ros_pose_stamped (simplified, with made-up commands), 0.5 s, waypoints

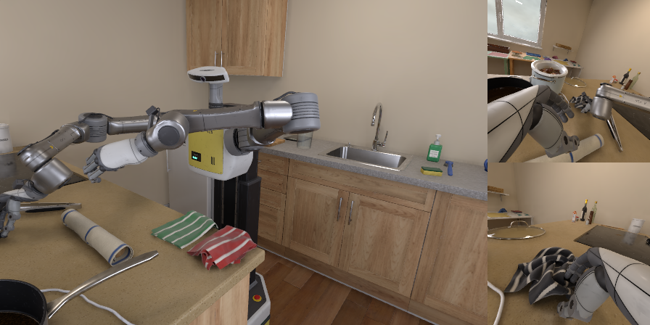R 845 -136 942, 47 0 -88, 23 -97 12, 46, tips 13 20 134, 25 82 135, 6 82 136, -12 83 131. L 652 156 1151, -13 -76 -64, -99 17 0, 34, tips 15 -26 134, 25 -76 135, 7 -76 135, -11 -76 131. Base. Camera 1016 894 1400, -77 -58 -28, -61 79 4
right_pose: {position: {x: 0.8453, y: -0.1359, z: 0.9422}, orientation: {x: 0.962, y: 0.128, z: 0.241, w: 0.031}}
right_gripper: {position: 0.0462}
right_thumb: {thumb_x: 0.0135, thumb_y: 0.0196, thumb_z: 0.1342}
right_index: {index_x: 0.0247, index_y: 0.0818, index_z: 0.1354}
right_middle: {middle_x: 0.0065, middle_y: 0.0822, middle_z: 0.1357}
right_ring: {ring_x: -0.0116, ring_y: 0.0827, ring_z: 0.1315}
left_pose: {position: {x: 0.6521, y: 0.1559, z: 1.1514}, orientation: {x: 0.585, y: -0.692, z: 0.272, w: 0.324}}
left_gripper: {position: 0.0341}
left_thumb: {thumb_x: 0.0145, thumb_y: -0.0256, thumb_z: 0.1337}
left_index: {index_x: 0.0249, index_y: -0.0760, index_z: 0.1353}
left_middle: {middle_x: 0.0067, middle_y: -0.0758, middle_z: 0.1350}
left_ring: {ring_x: -0.0113, ring_y: -0.0765, ring_z: 0.1314}
base: {forward: 0.0000, left: 0.0000, turn_left: 0.000}

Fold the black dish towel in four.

right_pose: {position: {x: 0.8461, y: -0.1368, z: 0.9410}, orientation: {x: 0.962, y: 0.128, z: 0.241, w: 0.031}}
right_thumb: {thumb_x: 0.0135, thumb_y: 0.0198, thumb_z: 0.1342}
right_index: {index_x: 0.0247, index_y: 0.0814, index_z: 0.1354}
right_middle: {middle_x: 0.0065, middle_y: 0.0817, middle_z: 0.1356}
right_ring: {ring_x: -0.0116, ring_y: 0.0822, ring_z: 0.1314}
left_pose: {position: {x: 0.6525, y: 0.1550, z: 1.1513}, orientation: {x: 0.585, y: -0.692, z: 0.272, w: 0.324}}
left_gripper: {position: 0.0351}
left_thumb: {thumb_x: 0.0144, thumb_y: -0.0250, thumb_z: 0.1339}
left_index: {index_x: 0.0246, index_y: -0.0760, index_z: 0.1355}
left_middle: {middle_x: 0.0067, middle_y: -0.0760, middle_z: 0.1354}
left_ring: {ring_x: -0.0113, ring_y: -0.0769, ring_z: 0.1310}
base: {forward: 0.0007, left: 0.0000, turn_left: 0.000}
